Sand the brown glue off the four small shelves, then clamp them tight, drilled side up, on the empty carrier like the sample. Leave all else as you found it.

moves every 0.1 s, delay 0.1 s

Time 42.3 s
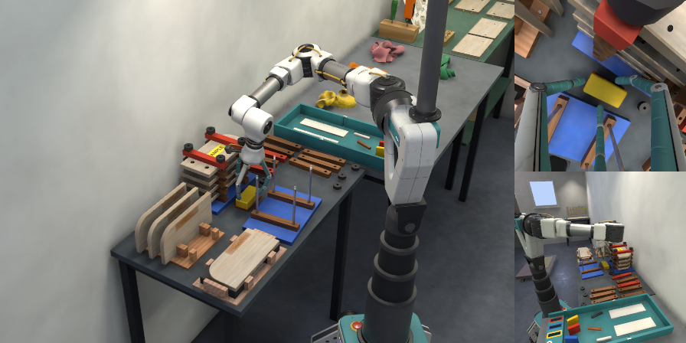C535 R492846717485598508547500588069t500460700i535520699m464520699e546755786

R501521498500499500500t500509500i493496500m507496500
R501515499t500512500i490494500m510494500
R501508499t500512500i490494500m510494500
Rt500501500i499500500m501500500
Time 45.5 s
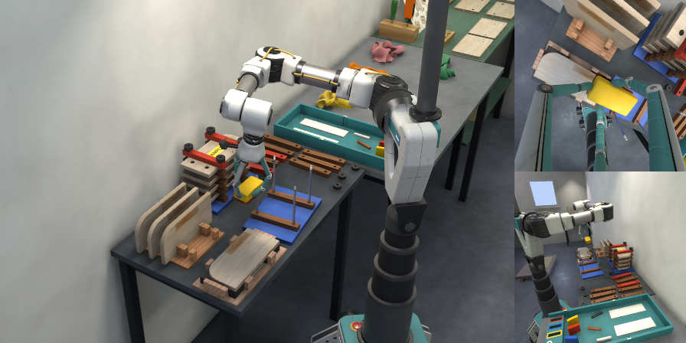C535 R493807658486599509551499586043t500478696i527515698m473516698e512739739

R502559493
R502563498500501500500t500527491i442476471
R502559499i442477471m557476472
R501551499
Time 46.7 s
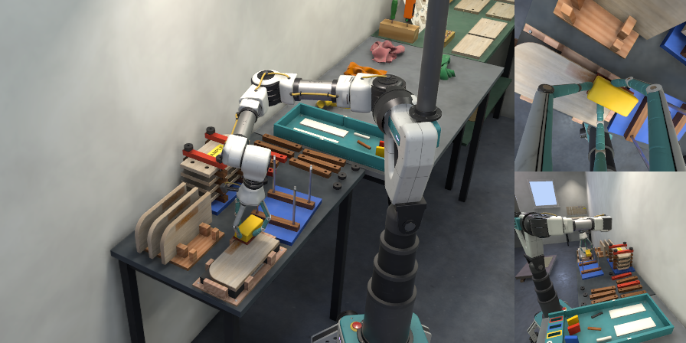C535 R493839657486599509552499585043t500478697i527515698m473516698e512755737

R501501499t500525492i442479471m557478472
R500502497
R492503485
R484502471t500524492i442480472m557478472
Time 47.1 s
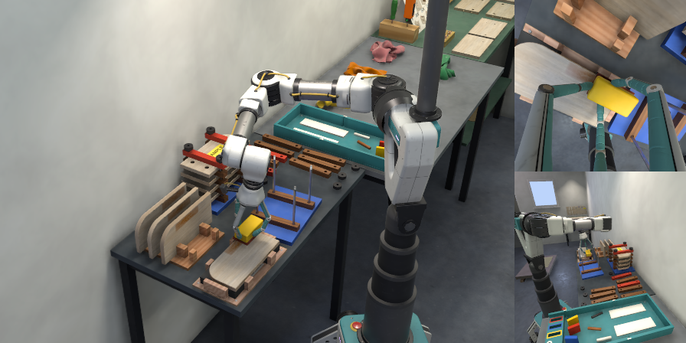C535 R492839656486599510552499585043t500479697i527515698m473517698e511756736

R476503461
R474503457t500522493m557478473
R473503456
R476502461499500502500i440481471m556477473
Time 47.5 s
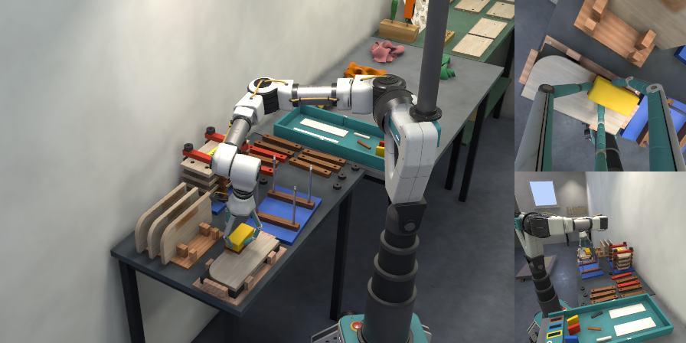C535 R484840642487599510552498585043t500479697i528515698m474518698e508757722

R490503484
R507503510
R520503530t500520494i439483471
R526503540
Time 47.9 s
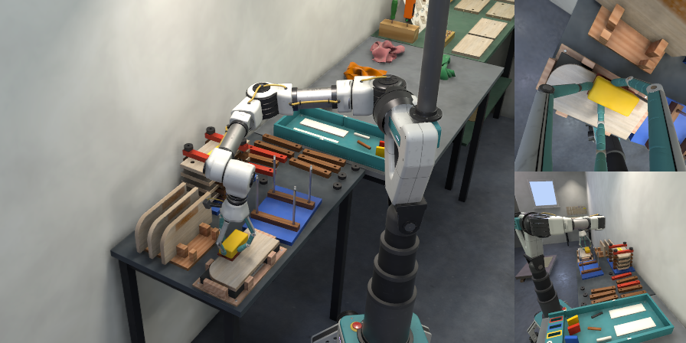C535 R484839641486599509552500585044t500478697i528515698m474517698e508757722

R527504542
R524504537
R510504514
R494504489
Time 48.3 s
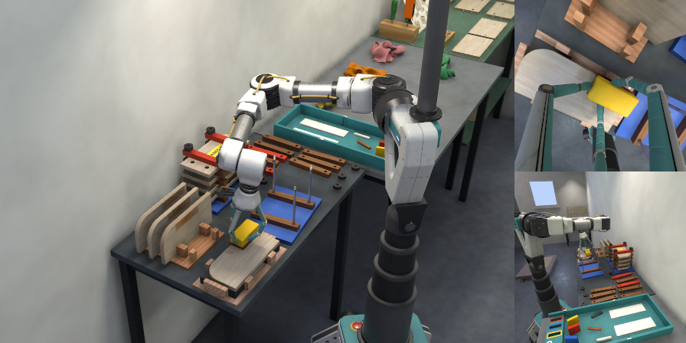C535 R491839653485599508552501585044t500478698i527515698m473516698e511756734

R481504469
R475503460i440482471m557478473
R474503458
R478503462
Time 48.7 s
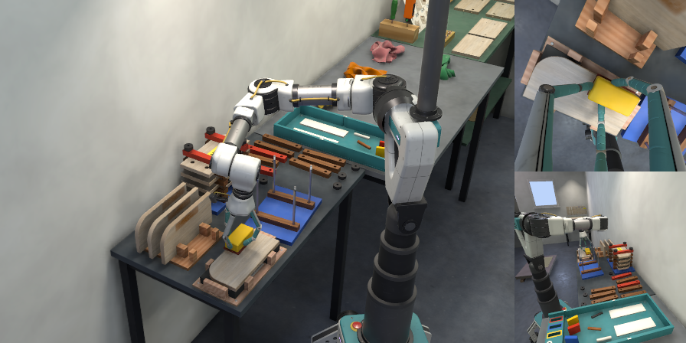C535 R484840642487599509552499585044t500479697i528515698m474518698e508757722

R492503485m556478473
R508503511
R520503531
R526504540
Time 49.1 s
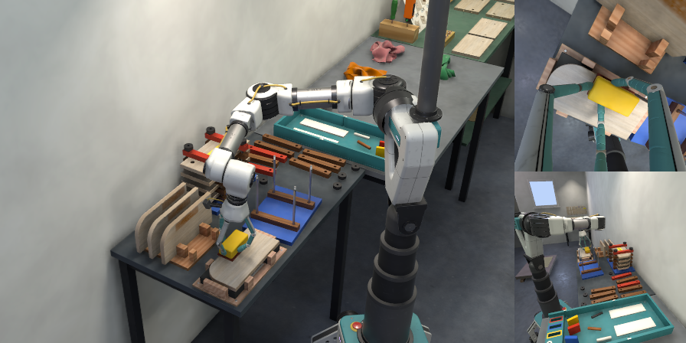C535 R484840641486599509552500585044t500478697i528515698m474517697e508757722

R527504542
R525504539
R518504528
hold
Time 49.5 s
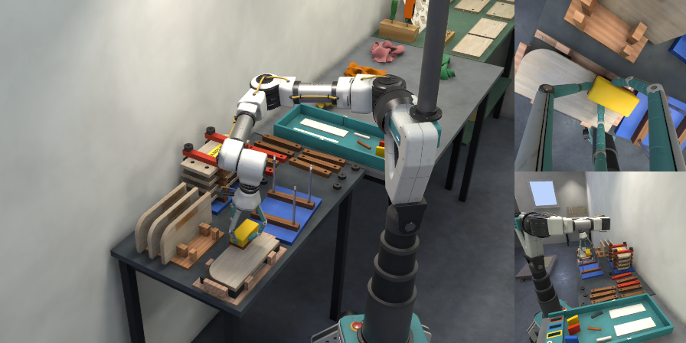C535 R491840654485599508552501585044t500478697i528515698m474517697e511757735

R505504505
hold
hold
R499497507
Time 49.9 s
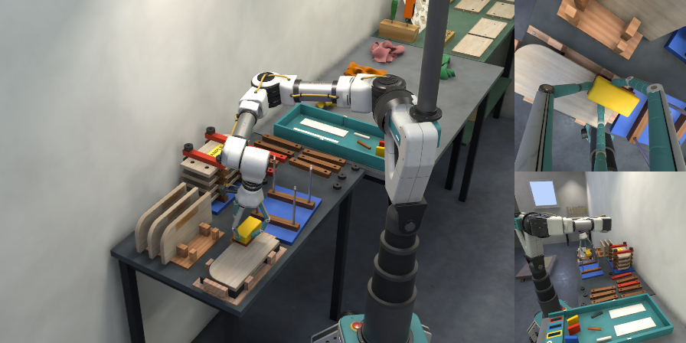C535 R492840655486599508552500585044t500478697i528515698m474517697e512757736

R496491514t500520494
R489486528
R483484539500501501500
R479487549
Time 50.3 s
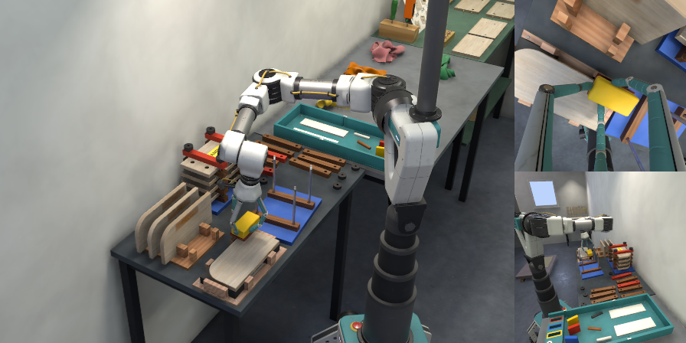C535 R489836663485599509553500585044t500478697i527516698m474517698e514754744

R477492553
R478500551
R481508545
R487521533
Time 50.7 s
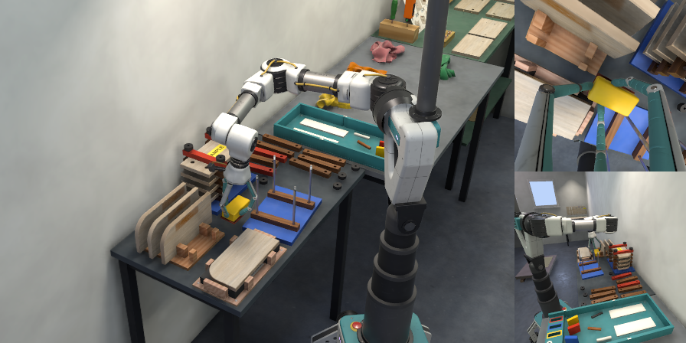C535 R480836681485599509553501585044t500478697i527516698m474517698e521753758

R491532521
R496537510
R499534503
R501525500
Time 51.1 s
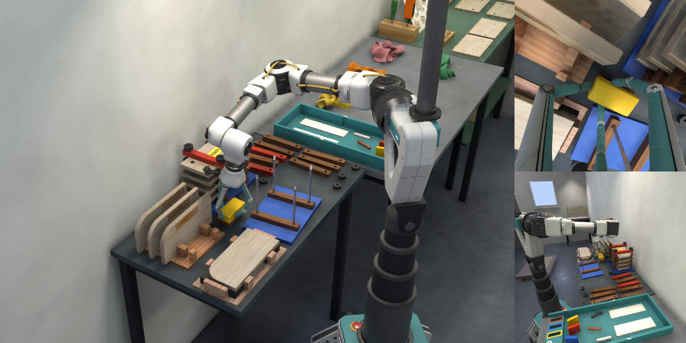C535 R478848687485599509553500585044t500478697i527516698m474517698e523759760

R501516499
hold
hold
hold
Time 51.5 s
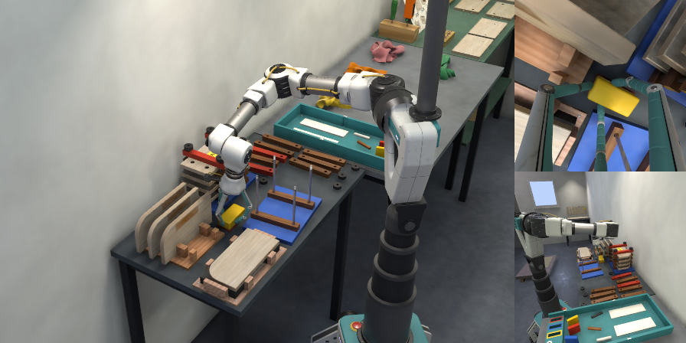C535 R478852687485599509553500585044t500478698i528516698m474517697e523760760

R501499499
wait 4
Rt501519494m557479473
hold
hold
Rt500513496i455484482m540482484
R501500499t500504499i486496497m513495497
Rt500499500i500501500m500501500
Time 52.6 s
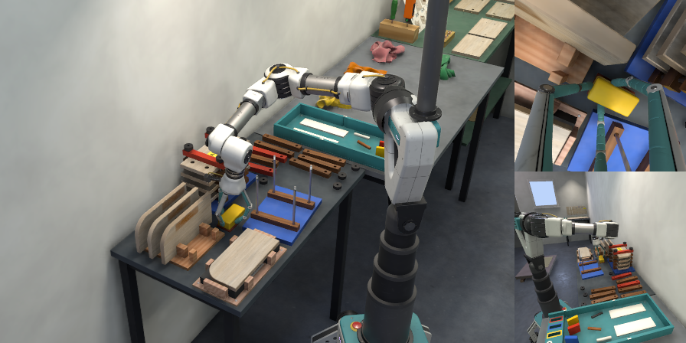C535 R478851687485599509553500585045t500477698i528515698m473517698e523760760

R501501499t500499500i501501500m499501500
Rt500499500i501501500m499501500
Rt500498500i501501500m499501500
Rt500491501i504503500m495503501
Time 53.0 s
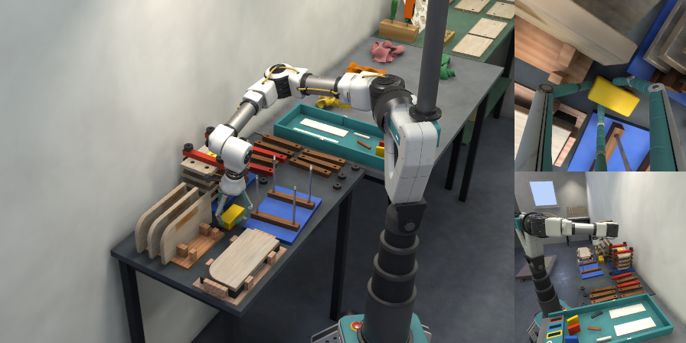C535 R478852687485599509553500585050t500476698i531517699m471519698e523761760

Rt500486501i507506500m490505501
Rt500488501i506505500m492503501
Rt500493501i502502501m497500501
Ri498499501m501498501
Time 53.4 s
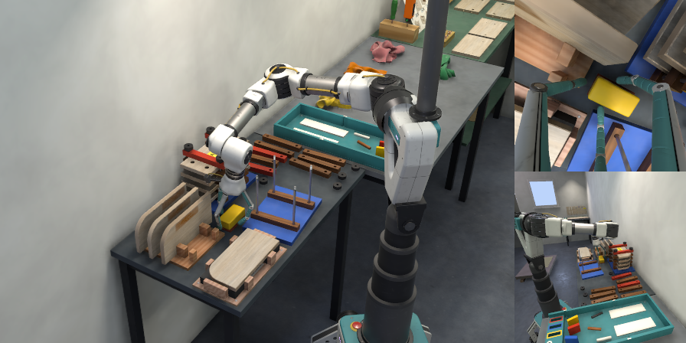C535 R478852687485598509553500585071t500461699i537522699m462522699e523761760

R501498499m503498500
R501496499t500499500
R501492499m501499500
R501487499
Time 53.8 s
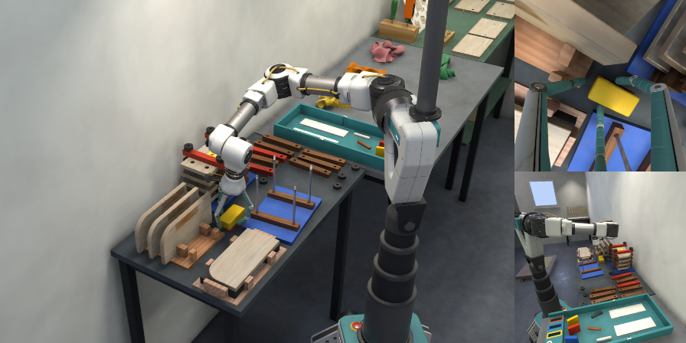C535 R478851687485598509553500585068t500460700i535521700m465520699e523760760

R501480499502498500500
R502472497504493500500
R505465490510484500500
R510464480515476500500
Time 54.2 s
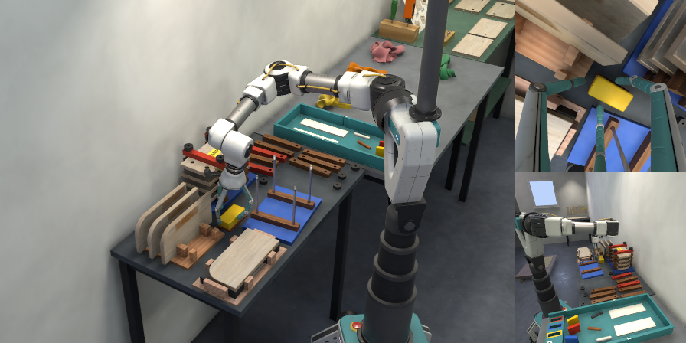C535 R478843686484598512546496589068t500459700i535521700m465520699e521756758

R517471463520468500500
R524481449524464500500
R529490438525461501500
R532495434525460501500
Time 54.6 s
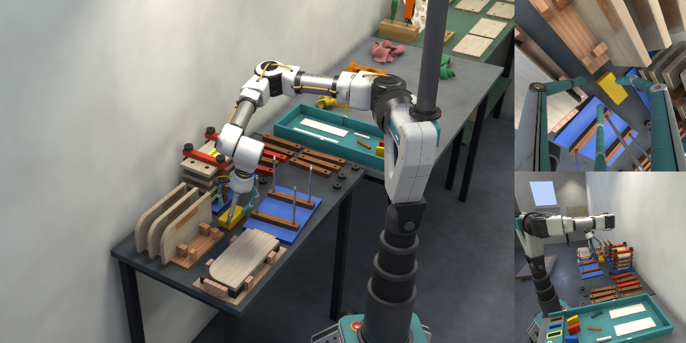C535 R485835672475592529507472596068t500459700i535521700m465520699e511750737

R533496432525460501500e481480405
R533497434525461500500e490471399
R532497437524462500500e501465397
R532498440523464500500e510474404
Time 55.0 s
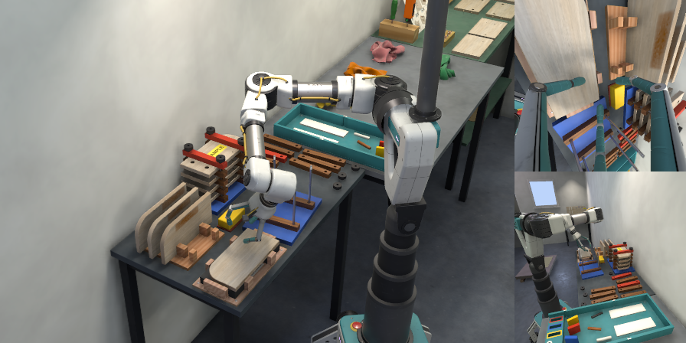C535 R495834650457582539465445576068t500459700i535521700m465520699e507742702

R530501444521466500500e515485417
R526506450519469500500e517499430
R517517464514477500500e515508449
R508526480509485500500e510516468
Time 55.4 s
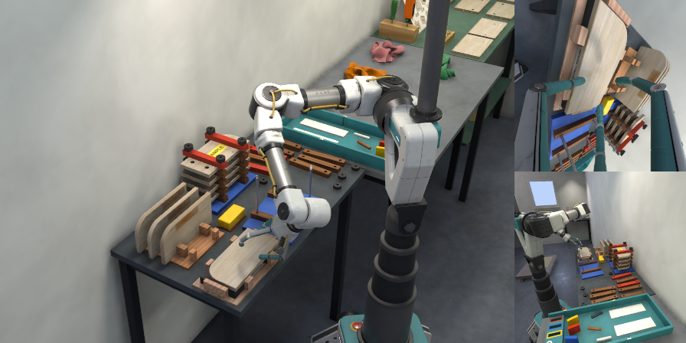C535 R503835632442572539443430544068t500459700i535521700m465520699e513739675

R498531494
R492530503
R485522509
R483513512t500503500i497498500m503499500
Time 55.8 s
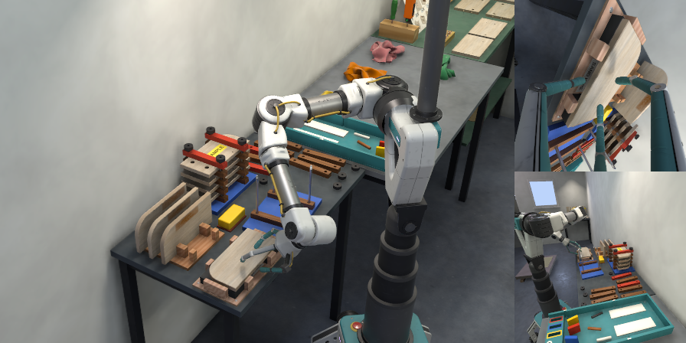C535 R500845632440570538440429537068t500459700i535521700m465520699e514745672

R484502512t500505499i493496499m507496499
R488494509t500515497i481489496m519489496
R493488505t500504500i497498500m503498500
R497486502t500508499i493495499m507496499
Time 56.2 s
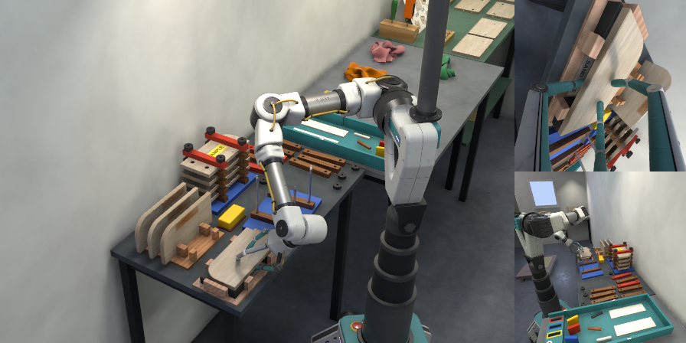C535 R495845635440571537440429538042t500468698i522513697m478513697e512743676

R500487500t500515496i484491495m515491495
R500489500t500522494i475486491m524486491
R500490500t500528490i469482485m531482485
R500491500t500516495i486490493m514490494
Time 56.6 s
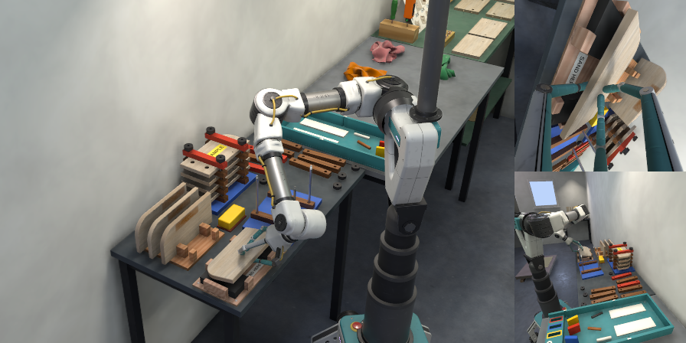C535 R495841635440570537440429538011t500478695i504506692m495506692e512740677

R500492500t500523495i486488495m515489495
R500492500t500526493i481486492m519486492
R499492500t500535487i471480483m529480483
R498493501i470478481m530479482
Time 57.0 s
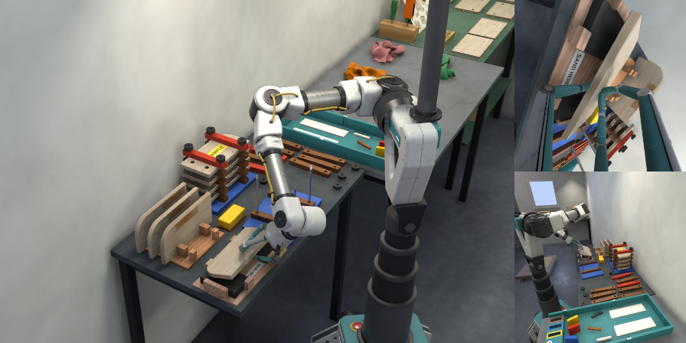C535 R495839635440570537440429537010t500482696i504507694m496507693e512739678

R498494501
R498494501t500533486i470478480m530478481
R498494502t500534485i468477479m532477479
R497494502
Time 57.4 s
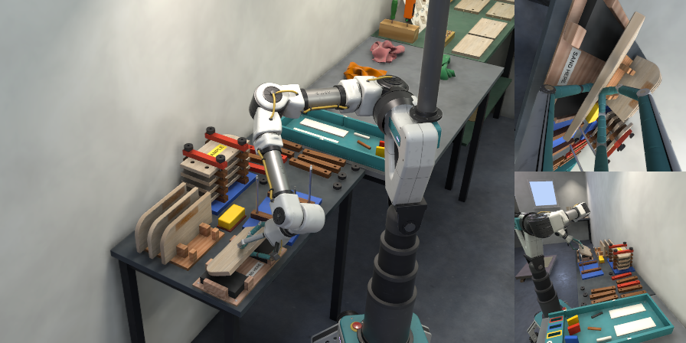C535 R494837636440570537440429538009t500483695i503507694m496507693e512737679

R497493502
R496493503
R496494503
R496495503
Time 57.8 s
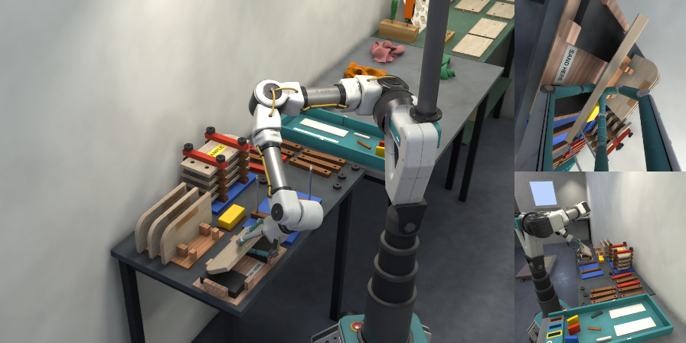C535 R493835637440571537440429538008t500485694i503507694m497507694e512735681

hold
Rt500531487
hold
hold
R498493501500500500500
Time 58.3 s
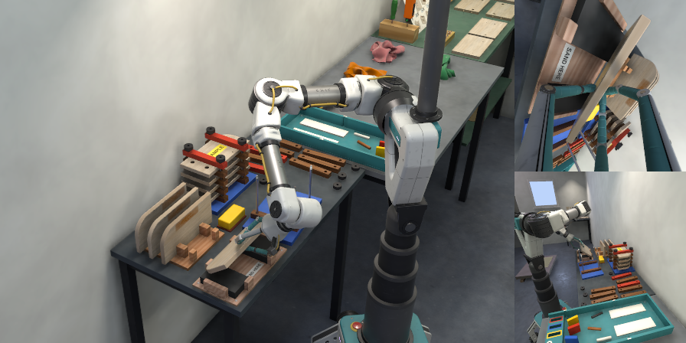C535 R492834637440571537440429538008t500485694i503507694m496507694e511735682

R497485502499500499500
R497471502496500493500i468476478
R498458501492500487500
R498446500486502480500
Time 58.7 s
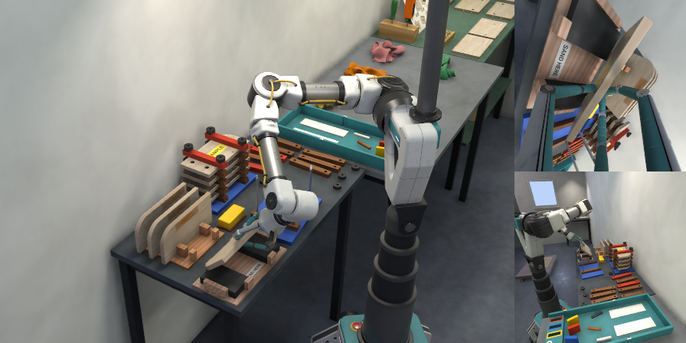C535 R491826637446577534435436540008t500485694i503507694m496507694e511729689

R497441500481506476500
R495445501477516480500
R494453502477528488500
R494465503479542497500
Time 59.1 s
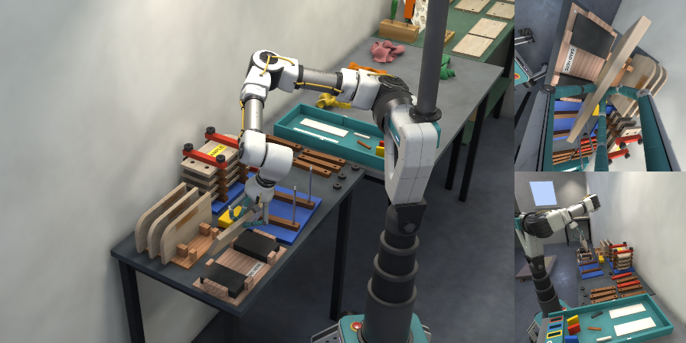C535 R491809637470593519432465564008t500485694i503507694m496507694e510724710

R494473503481553503500
R493478503483559507500
R493480503484561509500
R493481504485560509500
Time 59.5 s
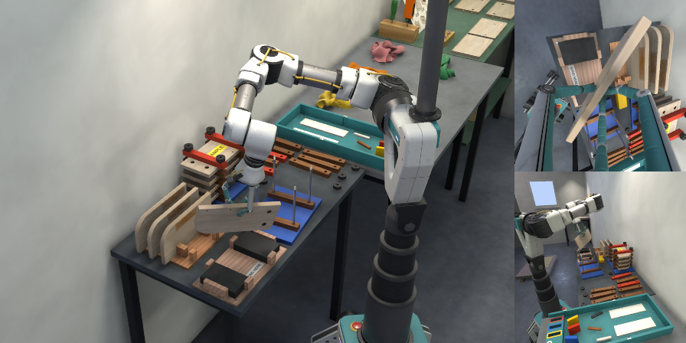C535 R489802638477596515490482598008t500485694i503507694m496507694e510723715

R494482505485558509500
R497484506484558511500
R500486507484559514500
R503488507484560517500
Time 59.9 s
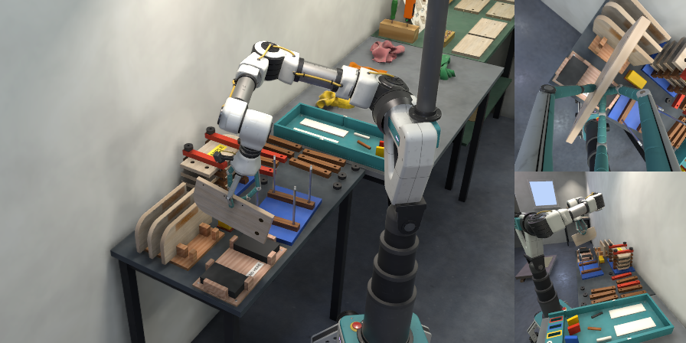C535 R487797641475596513557503582008t500485694i503507694m496507694e511722719

R505489508485560519500e504488505
R506491508485559520500e504486499
R507492508486558521500e503487495
R508494509485550523500e503489496
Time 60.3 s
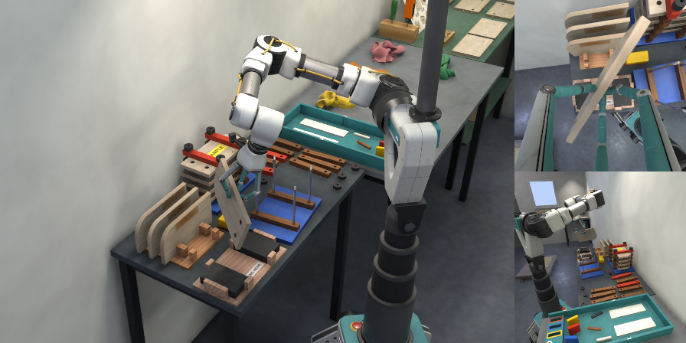C535 R487793644464592518592532523008t500485694i503507694m496507694e512717719

R509495511486539526500e504488498
R511498514489521530500
R512501516492505533500
R512503515496495531500
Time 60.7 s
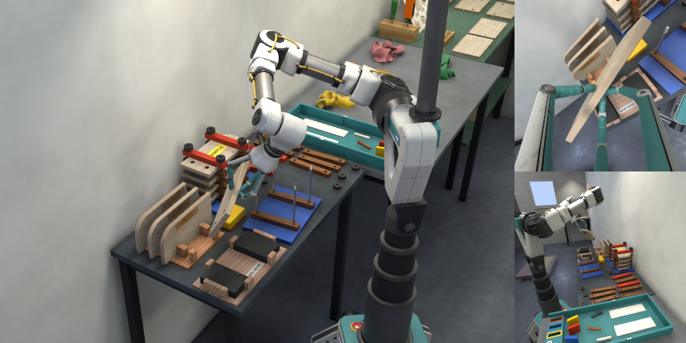C535 R488792649441578519577562487008t500486694i503508694m496508694e514712719

R510503513498491527500
R507501508499493517500
hold
hold
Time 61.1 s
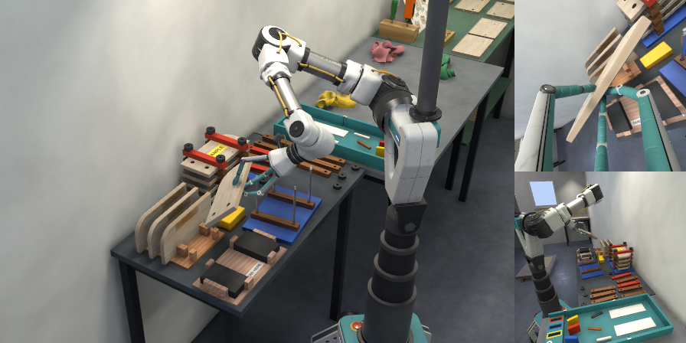C535 R489792652422562511561579491008t500486694i503508694m496508694e514711718

hold
hold
B496499496
B486496483
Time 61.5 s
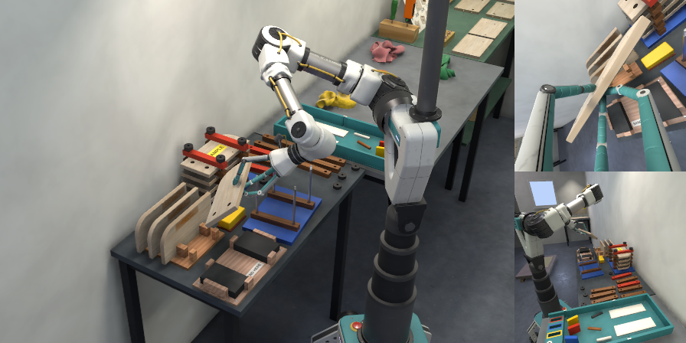C535 R489793653422562512561578491008t500486694i503508694m496508694e515711719

R503498500500500501500 B471492466
B458489451
B449487441
B447486438
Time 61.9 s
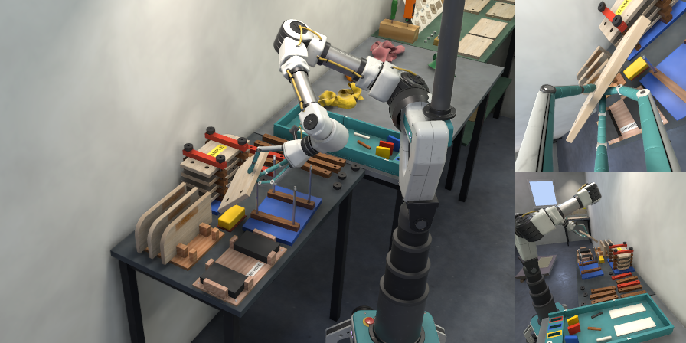C535 R506792676424562522559579483008t500486694i503508694m496508694e541711738

B450488441
B458490450
B469493464
B485497482
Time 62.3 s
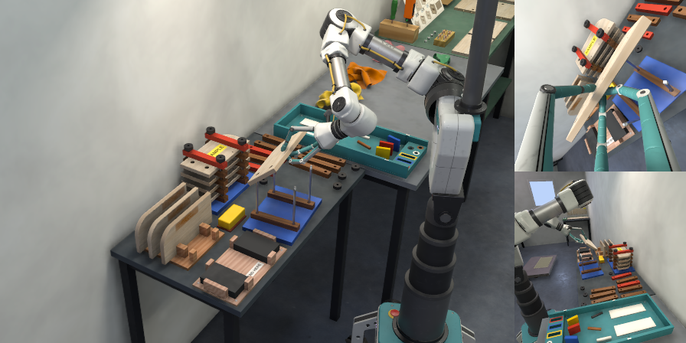C535 R529792700428561533556579474008t500486694i503508694m496508694e571711754

hold
hold
hold
hold
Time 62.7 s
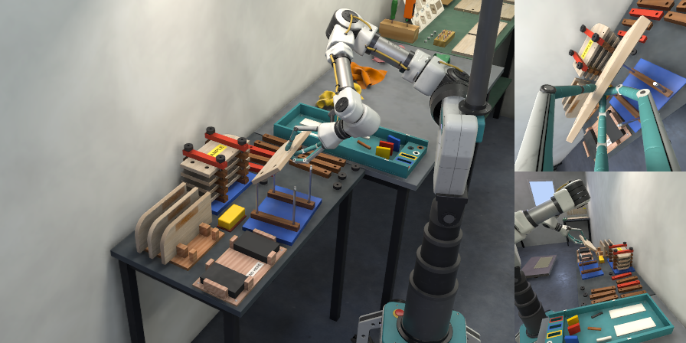C535 R529793699429562534556579474008t500486694i503508694m496508694e572711754

hold
hold
R501498500
hold
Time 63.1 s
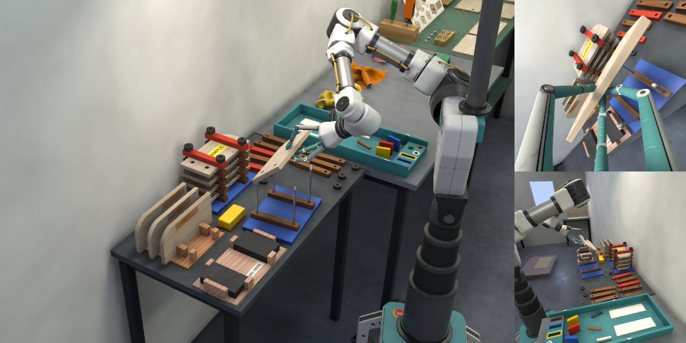C535 R529793700429562534556579474008t500486694i503508694m496508694e573711755

hold
hold
R503506498501499503500
R505514498501499506500
R506527498501499507500e488514486
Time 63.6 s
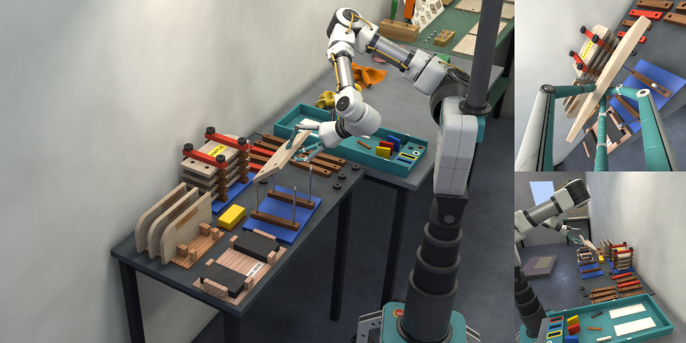C535 R529794700428560534554580474008t500486694i503508694m496508694e572712754

R505535498501499506500e488508477
R504544498501499504500e485517475
R503550498501500503500e483527477
R503552499501500502500e483536481
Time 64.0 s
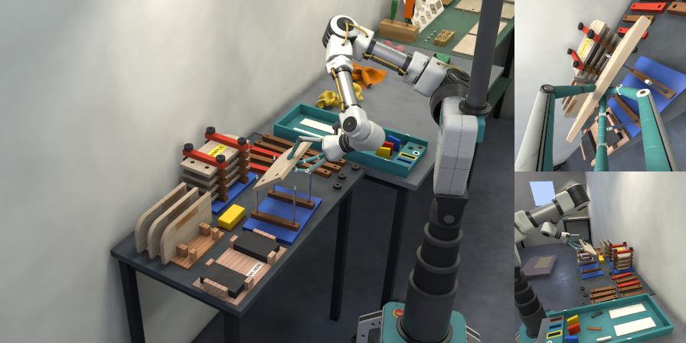C535 R530807699424555533549583475008t500486694i503508694m497508694e566718745

R502551499501500502500e485540482
R502548499501500502500e487539484
R503545498502500503500
R503537499502500505500
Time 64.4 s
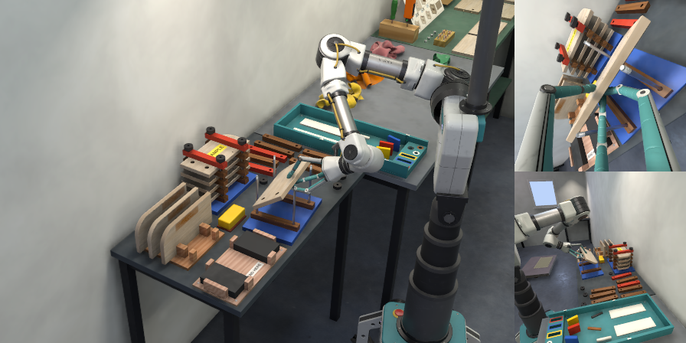C535 R530825700422553534547585476008t500486694i503508694m497508694e561732738

R503529498503500506500
R503522498503500507500
R503518498503500506500
R503514498503500505500
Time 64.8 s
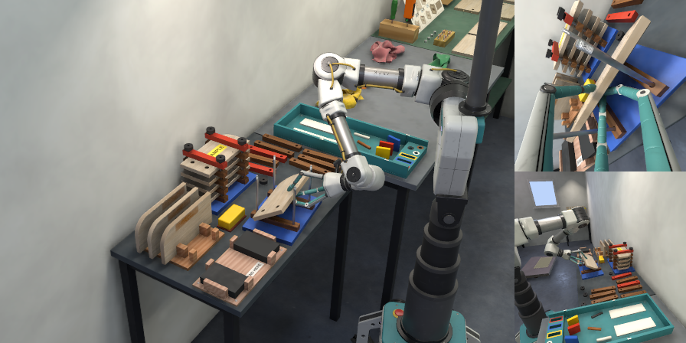C535 R531835699419546536541589479008t500486694i503508694m496508694e559743732

R504510498502500504500
R504507497
R503507498t500528489i471477480m529477481e500507494
R502509499t500524492i475480484m525480485
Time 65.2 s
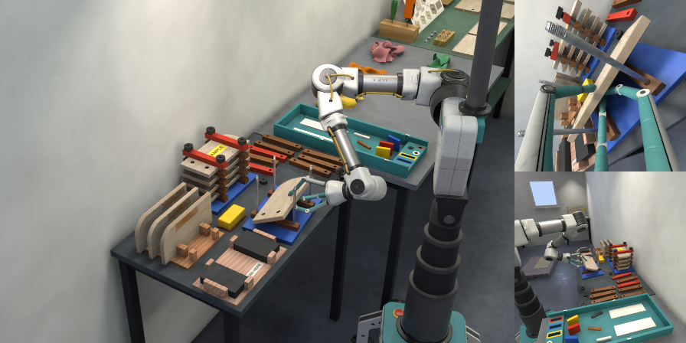C535 R532839699417542537538591481008t500486694i503508694m497508694e559747729

R501511499t500517495i482485490m518485490
R501513499t500505498i494495497m506495497
R501514499t500499500i500499499m500499499
R502513498t500498500i500499499m500499499
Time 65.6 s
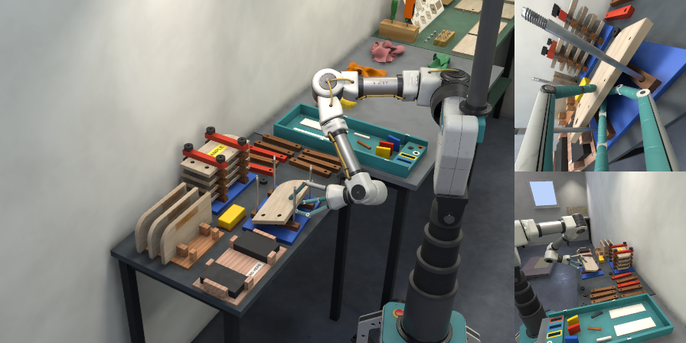C535 R532843699417542537537591481010t500486693i504509696m496510695e559751727

R505511497t500500501i499498499
R509509495t500499500i499498499m500498499
R512507493t500497500i502500499m498500499
R515505491t500496500i503500499m498500499
